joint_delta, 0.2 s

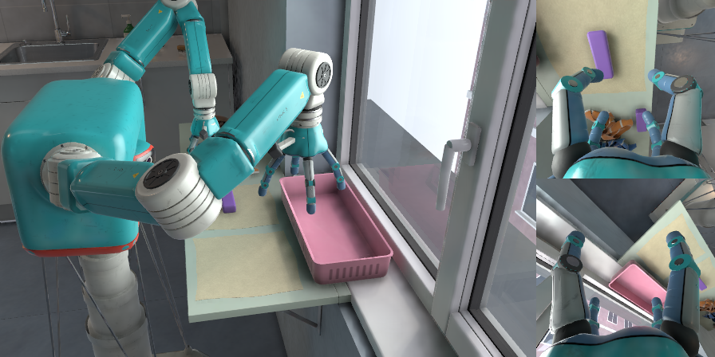R joints 89 74 -52 92 104 -114 -47, 459 -354 337, 0 0 -100, 0 100 0, 126, tips 0 -73 123, 72 0 123, 0 72 123, -72 0 123. L joints 133 60 -128 140 -73 47 -56, 294 203 151, -2 0 -100, -76 -65 1, 80, tips 0 47 123, 46 0 123, 0 -47 123, -47 0 123. Torso joints 383. Base. Camera 287 -1117 768, 13 87 -47, 99 -15 -1

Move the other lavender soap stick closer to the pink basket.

R500499500500499501499500 L500499500500499500500501t500500500i500500500m500499500r499500500 B453501490
